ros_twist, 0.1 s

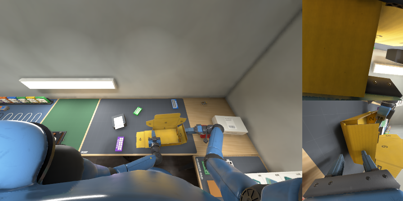R 486 -244 84, 3 81 -58, -15 58 80, 54. L 432 48 65, 90 24 -35, -26 97 0, 2. Base. Camera 103 12 925, 62 10 -78, 16 -99 0

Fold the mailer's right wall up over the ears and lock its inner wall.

right_twist: {linear: {x: -0.023, y: 0.113, z: -0.002}, angular: {x: 0.14, y: -0.07, z: -0.13}}
right_gripper: {position: 0.054}
left_twist: {linear: {x: 0.000, y: 0.000, z: 0.000}, angular: {x: 0.00, y: 0.00, z: 0.00}}
left_gripper: {position: 0.000}
cmd_vel: {linear: {x: 0.000, y: 0.000}, angular: {z: 0.00}}
